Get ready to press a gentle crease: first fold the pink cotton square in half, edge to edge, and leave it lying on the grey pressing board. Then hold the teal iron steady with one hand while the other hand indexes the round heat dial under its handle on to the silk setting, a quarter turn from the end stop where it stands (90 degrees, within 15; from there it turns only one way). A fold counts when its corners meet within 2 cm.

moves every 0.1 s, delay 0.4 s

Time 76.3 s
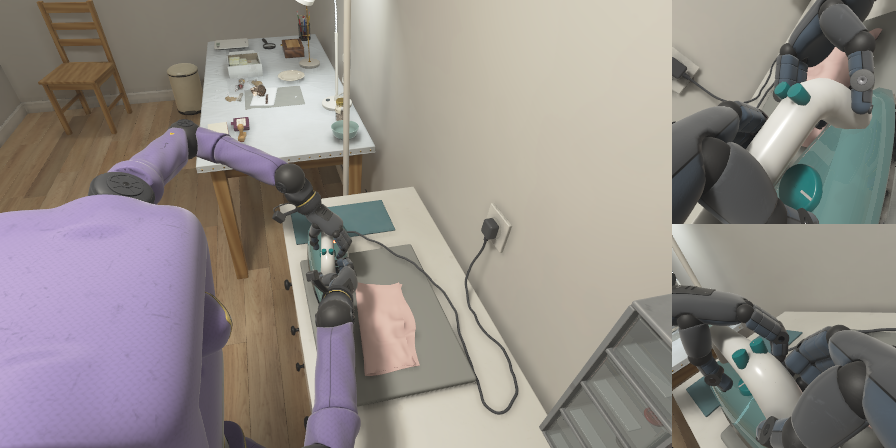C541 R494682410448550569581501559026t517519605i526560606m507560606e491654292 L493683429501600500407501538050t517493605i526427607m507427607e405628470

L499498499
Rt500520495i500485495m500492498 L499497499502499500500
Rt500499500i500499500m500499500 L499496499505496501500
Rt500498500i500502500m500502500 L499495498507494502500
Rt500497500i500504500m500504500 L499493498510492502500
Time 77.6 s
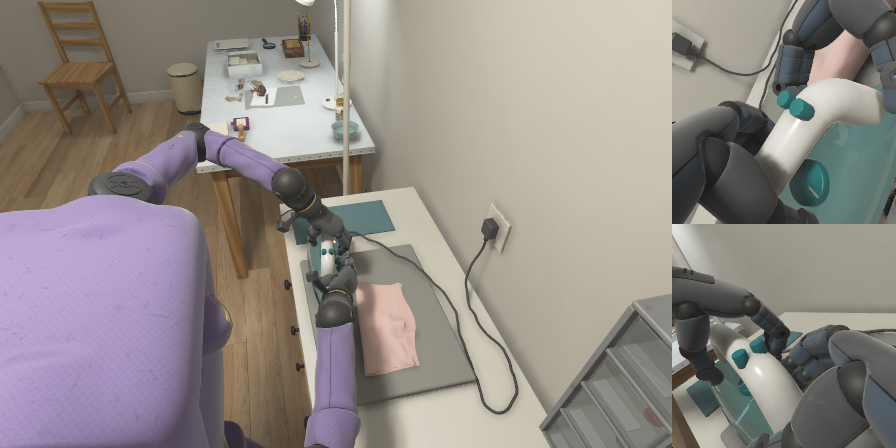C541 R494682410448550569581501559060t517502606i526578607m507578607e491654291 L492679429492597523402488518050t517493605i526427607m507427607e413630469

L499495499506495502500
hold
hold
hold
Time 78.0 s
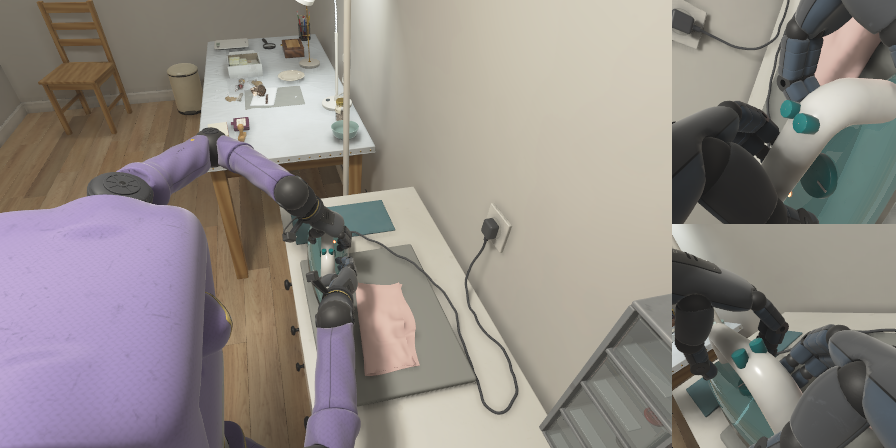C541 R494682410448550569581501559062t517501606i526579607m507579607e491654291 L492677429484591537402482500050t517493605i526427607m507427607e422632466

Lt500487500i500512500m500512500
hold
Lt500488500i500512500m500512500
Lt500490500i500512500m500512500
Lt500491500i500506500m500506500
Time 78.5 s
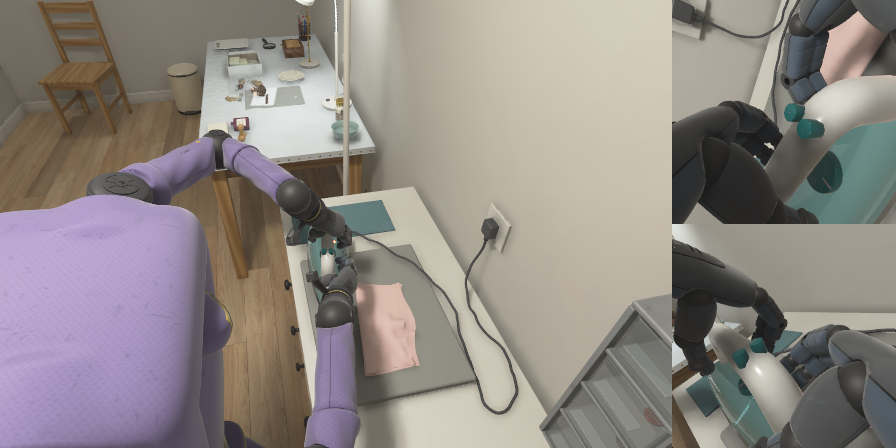C541 R494682410448550569581501559062t517501606i526579607m507579607e490654291 L492676430480589541402481495050t517493605i526427607m507427607e425633465

Li500506500m500501500
Lt501496498i500506497m500504498
Lt502481493i500516493m500509496
Lt504469486i500524488m500515494
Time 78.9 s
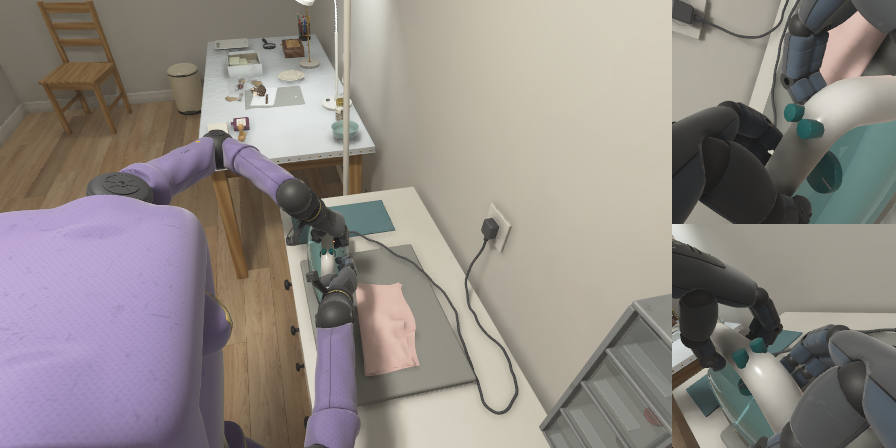C541 R494682410448550569581501559062t517501606i526579607m507579607e490654291 L492676430480589541402481495024t517480606i526441607m507441607e425633465

Lt504466484i500526486m500515494
R501495495t500496500i500504500m500504500 Lt504466484i500527486m500516494
R506491488 Lt504466484
R513486480 L500493498t504468485
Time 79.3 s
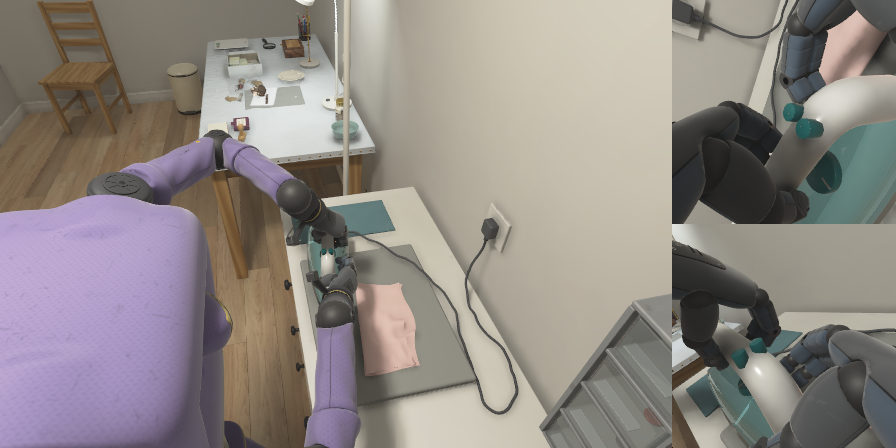C541 R494682410448550569581501559062t517501606i526579607m507579607e490654291 L492676430480589541402480495017t517477605i526444606m507443606e425633465

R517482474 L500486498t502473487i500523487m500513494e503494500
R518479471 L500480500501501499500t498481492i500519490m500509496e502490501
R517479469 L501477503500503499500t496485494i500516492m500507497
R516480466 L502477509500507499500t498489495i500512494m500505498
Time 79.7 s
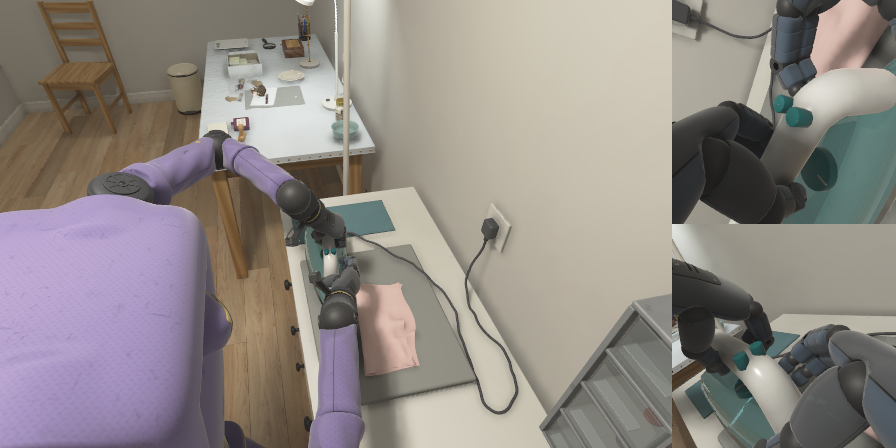C541 R496680407448550569581501559069t517498606i526582607m507582607e492653289 L492677430480589541402480496006t520469603i526447606m507447606e425633465

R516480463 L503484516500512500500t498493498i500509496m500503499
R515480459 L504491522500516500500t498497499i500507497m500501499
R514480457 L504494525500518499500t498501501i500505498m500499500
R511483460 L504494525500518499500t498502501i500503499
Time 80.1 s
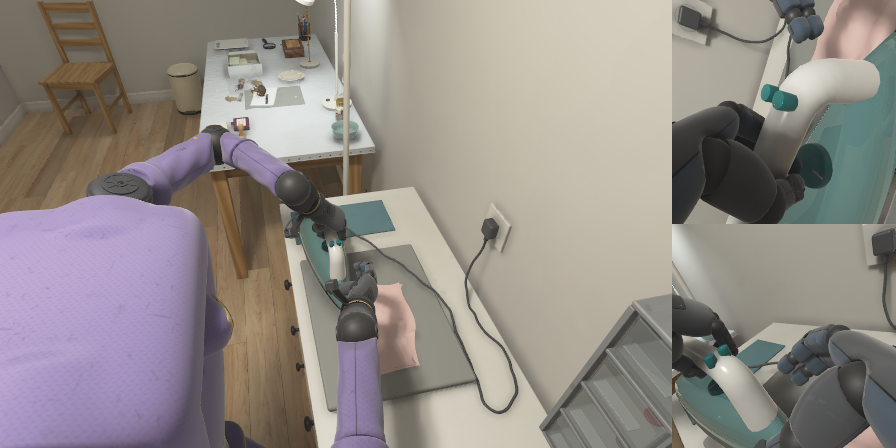C541 R505672395449550570581501559070t517497606i526583607m507583607e498644278 L492671431482589542402481499000t521465602i526450605m507450605e424630466

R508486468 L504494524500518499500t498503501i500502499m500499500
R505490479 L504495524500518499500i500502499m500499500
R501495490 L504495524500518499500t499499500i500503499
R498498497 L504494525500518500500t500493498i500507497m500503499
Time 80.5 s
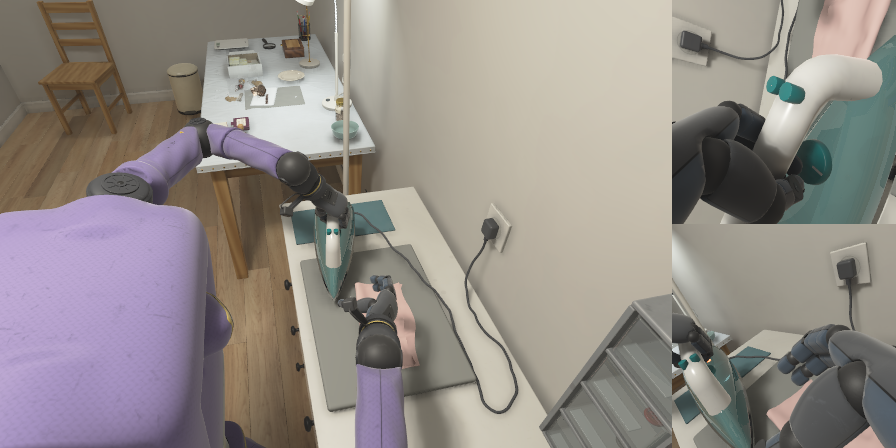C541 R512664377449550570581501559070t517497606i526583607m507583607e501634262 L494669442492589545405480523001t520467603i526450605m507450605e415627469

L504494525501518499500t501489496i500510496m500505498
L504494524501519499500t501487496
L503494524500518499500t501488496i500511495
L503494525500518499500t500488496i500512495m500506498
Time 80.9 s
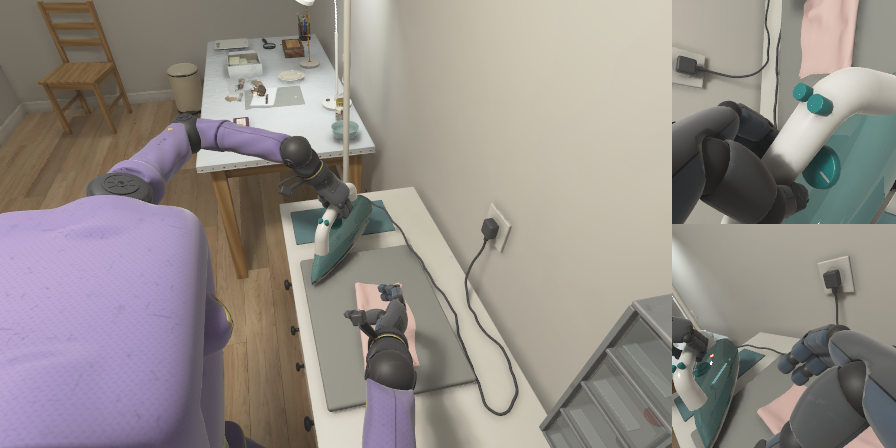C541 R514661370448550570581501559070t517497606i526583607m507583607e500631253 L497669453505589545414481548011t519473605i526446606m507446606e407625471

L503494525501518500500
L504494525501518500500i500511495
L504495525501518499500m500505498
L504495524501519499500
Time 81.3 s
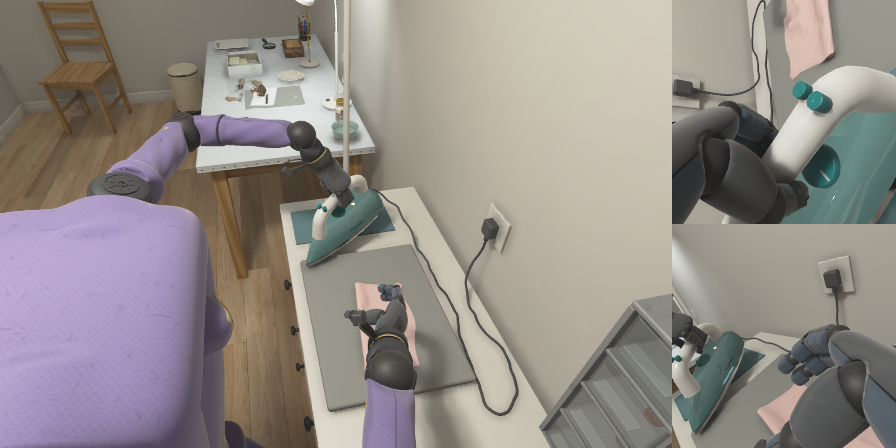C541 R514661370448550570581501559070t517497606i526583607m507583607e500631253 L500669465517589542430481569009t521471604i526446606m507446606e405624471

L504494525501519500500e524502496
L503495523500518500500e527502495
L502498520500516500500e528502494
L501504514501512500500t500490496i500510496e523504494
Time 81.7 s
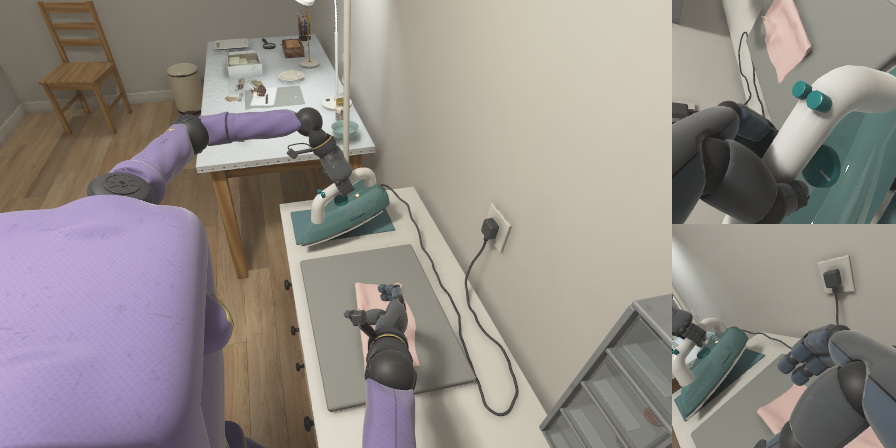C541 R514661370448550570581501559070t517497606i526583607m507583607e500631253 L502669477528589536451481585009t521471604i526447606m507447606e408625470

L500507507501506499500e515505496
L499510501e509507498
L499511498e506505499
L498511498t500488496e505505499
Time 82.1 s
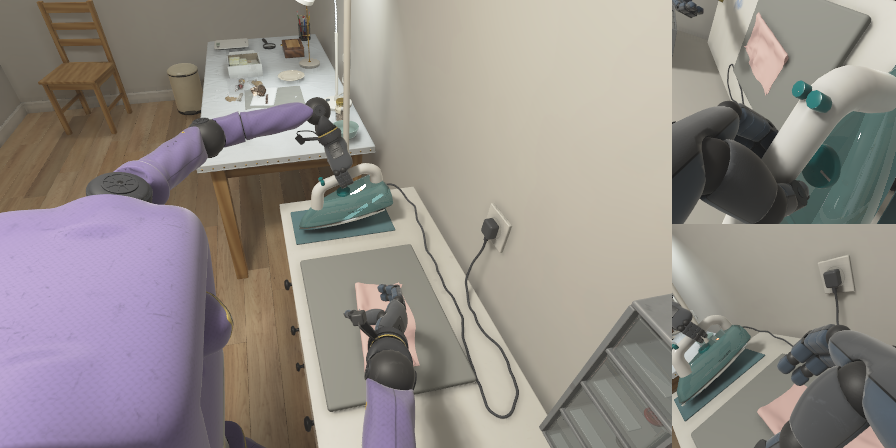C541 R514661370448550570581501559070t517497606i526583607m507583607e500631253 L504670487536589528474481595009t521471604i526447606m507447606e418626468

L497507498e504504499
L498504498i500511495e504503499
L498502498e504502499
L498500498e504502499
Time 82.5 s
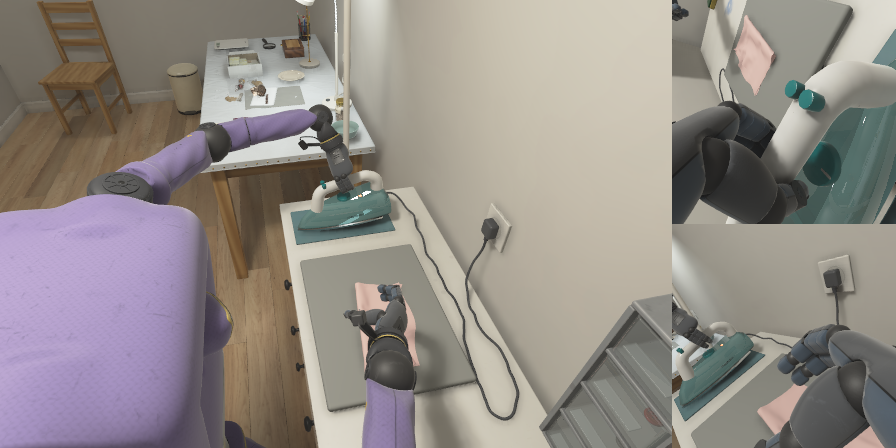C541 R514661370448550570581501559070t517497606i526583607m507583607e500631253 L505677488537589527478481595009t521471604i526447606m507446606e421629467

L498498498t500491497e505501500
Le505502500
hold
hold
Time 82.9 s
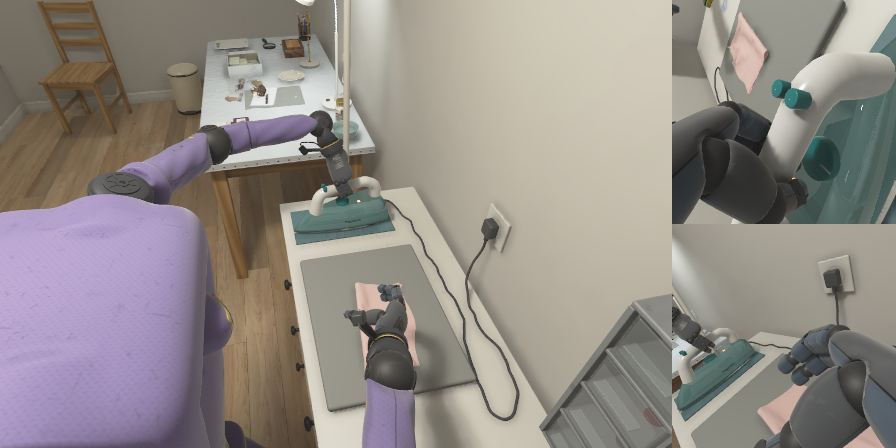C541 R514661370448550570581501559070t517497606i526583607m507583607e500631253 L505681488537589527477481595007t521470603i526447606m507446606e421630467

hold
L498495498
hold
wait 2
L499498498t500495498i500506498m500503499
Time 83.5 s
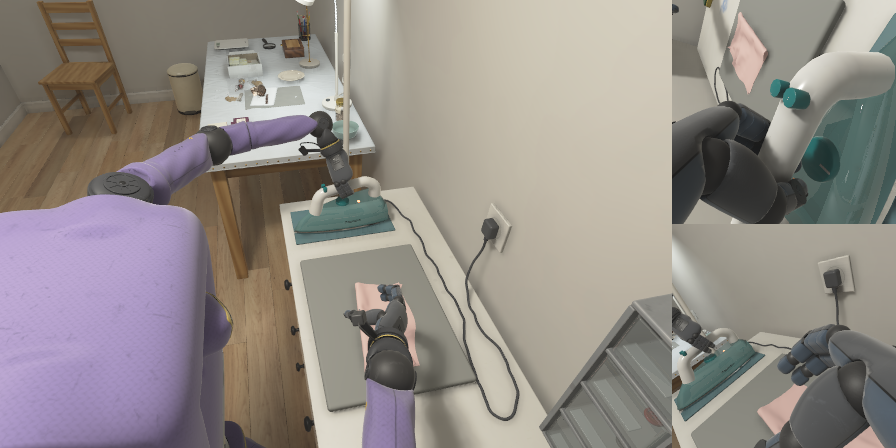C541 R514661370448550570581501559070t517497606i526583607m507583607e500631253 L505681488537589527477481595007t521470603i526447606m507447606e421631467

Lt500499500i500501500m500501500
L499498498500500500500t500502500i500498500m500498500
Lt500504500i500496500m500496500
Lt499508501i500491500m500491500
Lt497523501i500482500m500480499
L498498499t497519502m500483500
Lt497514501i500489500
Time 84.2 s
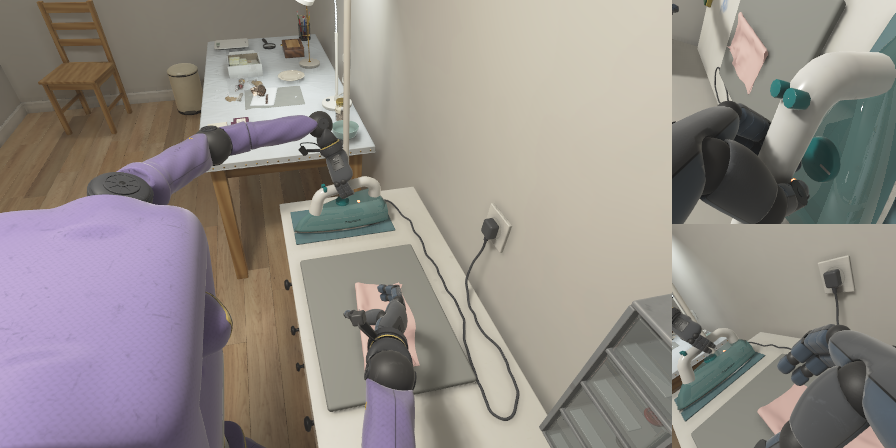C541 R514661370448550570581501559070t517497606i526583607m507583607e500631253 L505681488537589527477481595010t521471604i526446606m507446606e422631467

Lm500496500
hold
Lt499501500
hold
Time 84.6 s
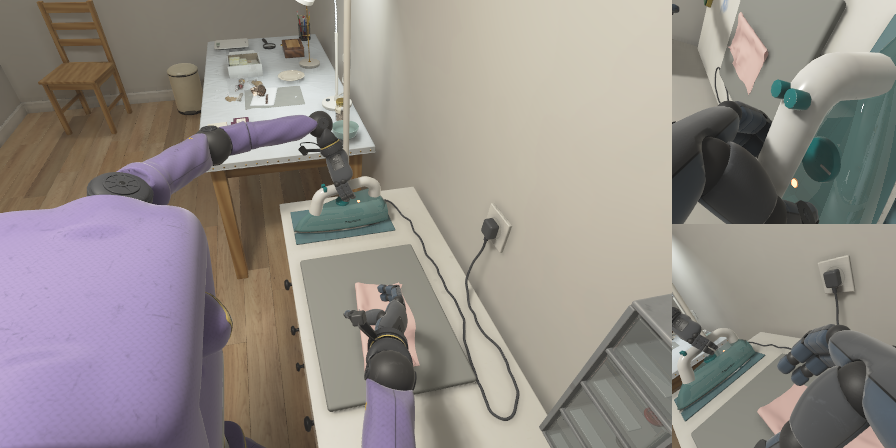C541 R514661370448550570581501559070t517497606i526583607m507583607e500631254 L505681488537589527477481595046t519490605i526429606m507429606e422631467

L498496498t500506500i500495500m500495500
L495490496t500505500
L492483494
L489477492i500498500m500498500
L488473489
L485472486
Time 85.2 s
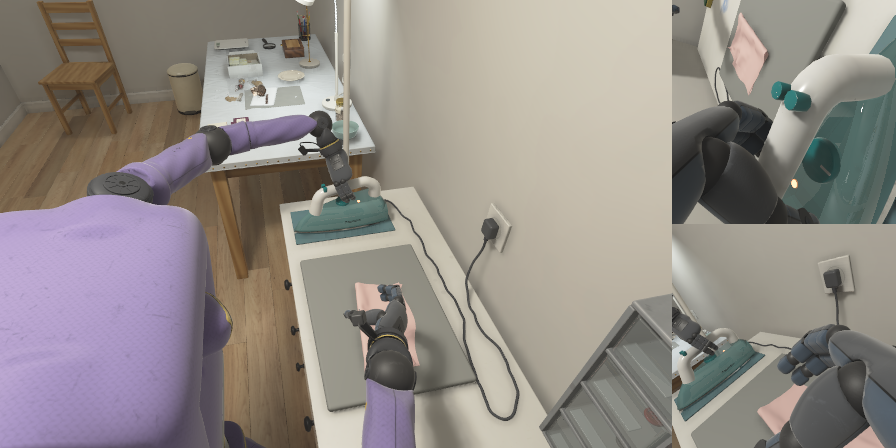C541 R514661370448550570581501559070t517497606i526583607m507583607e500631254 L505680488537589527477481595055t517495606i526425607m507425607e421630467

L482473481
L478475474
L477478471
L479483475
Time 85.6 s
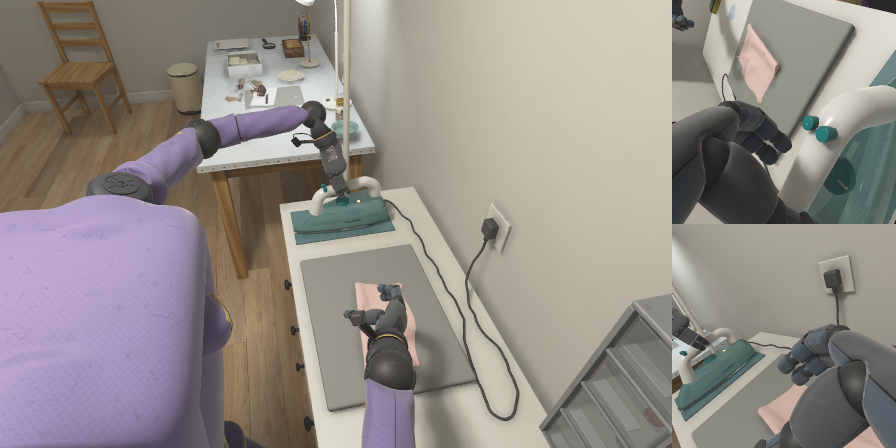C541 R514661370448550570581501559070t517497606i526583607m507583607e500631254 L500671484537589527477480595060t517498606i526422607m507422607e415627469

L485488482
L493493490
hold
hold
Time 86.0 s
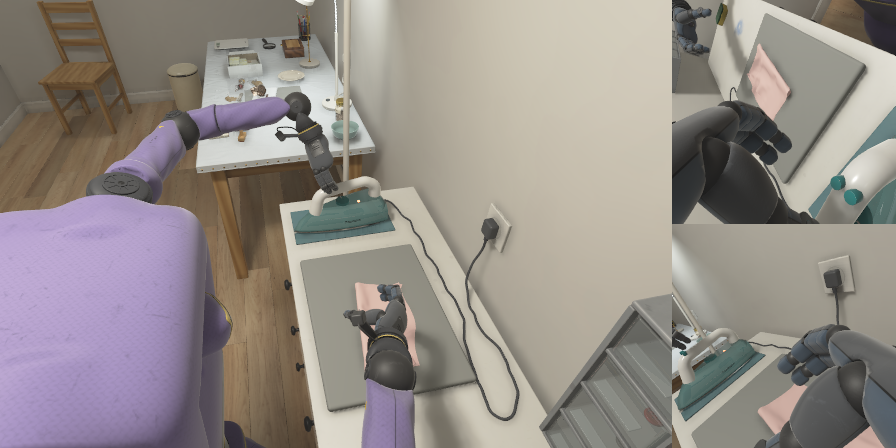C541 R514661370448550570581501559070t517497606i526583607m507583607e500631254 L491661474537589527477480595061t517498606i526422607m507422607e403623471

hold
hold
hold
L499497499
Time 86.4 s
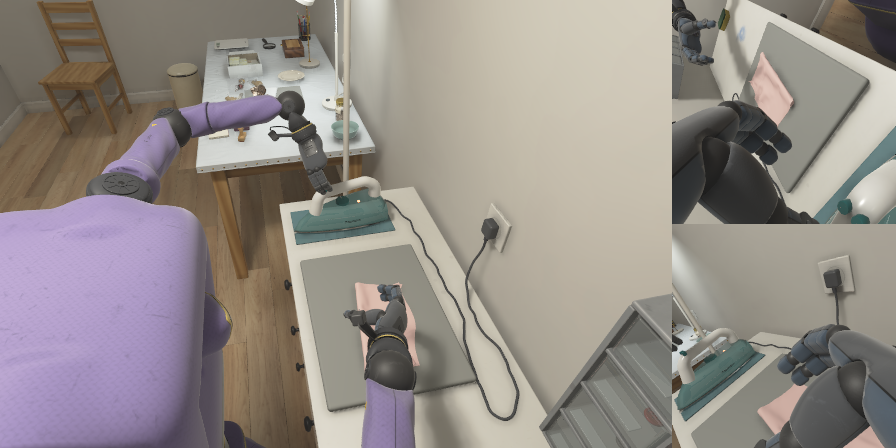C541 R514661370448550570581501559070t517497606i526583607m507583607e500631254 L489659471537589527477481595061t517498606i526422607m507422607e398621471

L500497499
hold
hold
hold
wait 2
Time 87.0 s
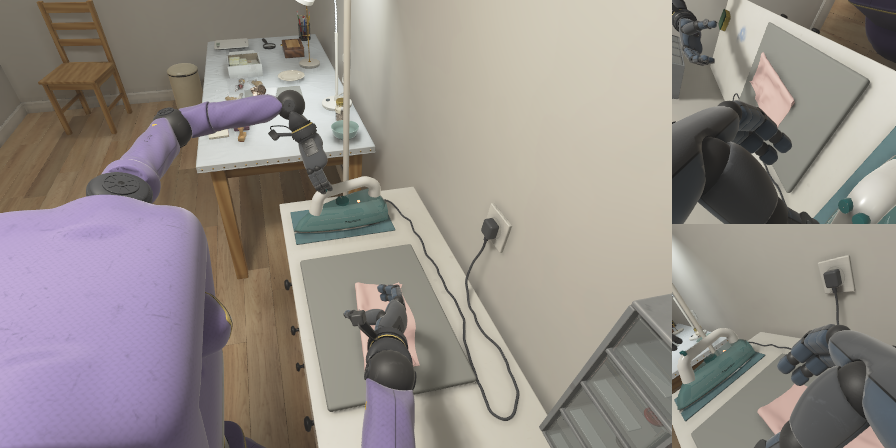C541 R514661370448550570581501559070t517497606i526583607m507583607e500631254 L489659471537589527477481595061t517498606i526422607m507422607e399621471

hold
hold
hold
hold
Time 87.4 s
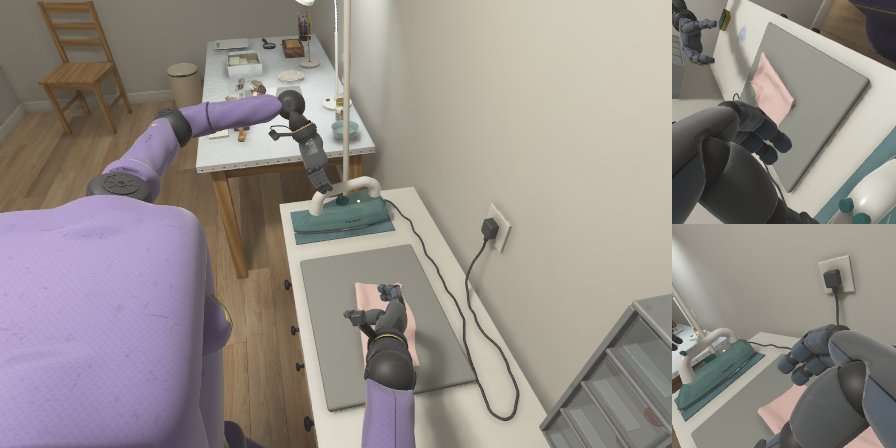C541 R514661370448550570581501559070t517497606i526583607m507583607e500631254 L489659471537589527477481595061t517498606i526422607m507422607e399621471

hold
hold
hold
hold
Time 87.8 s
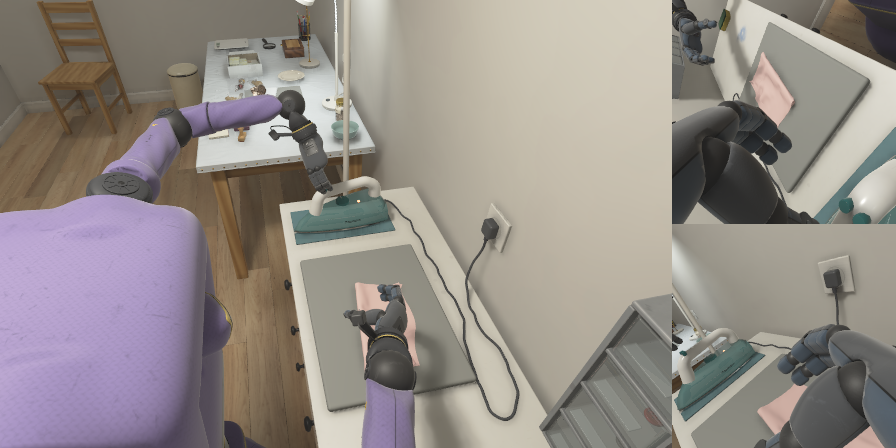C541 R514661370448550570581501559070t517497606i526583607m507583607e500631254 L489659471537589527477481595061t517498606i526422607m507422607e399621471

done
